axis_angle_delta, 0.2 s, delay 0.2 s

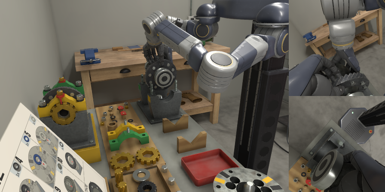R 395 -160 186, 80 5 -60, -60 -2 -80, 54, tips 20 15 127, 23 82 128, 3 85 127, -17 88 125, -32 98 106. L 381 -89 252, -26 -13 -96, 2 99 -14, 11, tips 16 -31 124, 23 -57 122, 4 -56 121, -13 -56 118, -28 -52 107. Base. Camera 720 835 505, -25 -89 -39, -96 29 -5

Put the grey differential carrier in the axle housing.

right position: -0.1 0.6 -2.3; rotation: 0.83 0.27 -0.49 3.1; gripper: 3.9; thumb: -0.3 2.4 -0.3; index: -0.3 -1.5 -0.1; middle: 0.1 -1.5 -0.3; ring: 0.2 -1.8 -0.1; little: 0.2 -1.1 0.4
left position: -0.3 0.1 -3.2; rotation: -0.33 -0.20 0.92 0.6; gripper: 0.0; thumb: 0.5 -3.4 -1.5; index: -0.1 0.7 -0.3; middle: 0.0 0.7 -0.4; ring: 0.1 0.6 -0.3; little: 0.3 0.4 -0.2
base: 0.0 0.0 0.0
